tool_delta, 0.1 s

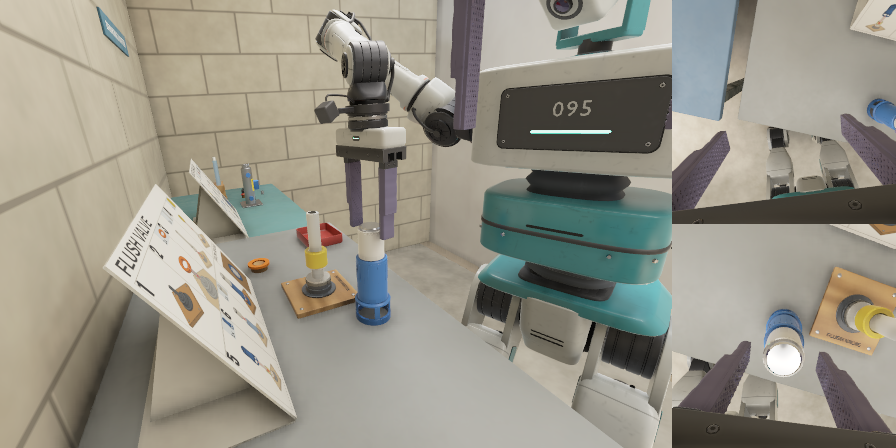R 49 196 543, 0 100 0, -54 0 84, 76. L 167 12 265, 0 100 0, -69 0 72, 128. Camera 383, -2 33 94, 100 6 0

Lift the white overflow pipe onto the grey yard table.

R503509474500499507474 L500500500500500500500
